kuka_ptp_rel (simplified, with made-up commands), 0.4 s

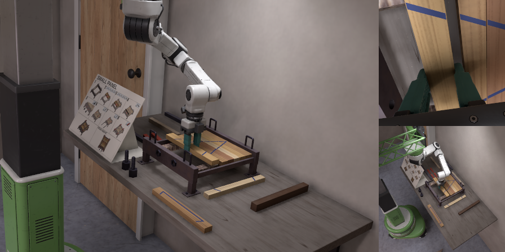R joints -36 70 127 127 -51 -76 -13, 520 -121 107, 0 0 -100, 100 0 0, 37. Torso joints 599. Base. Camera -605 -1427 842, 60 72 -35, 78 -62 8

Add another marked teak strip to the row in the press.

PTP_REL {A1 0.09, A2 -0.99, A3 1.24, A4 -1.75, A5 1.18, A6 1.13, A7 0.71}
GRIP(52.2)
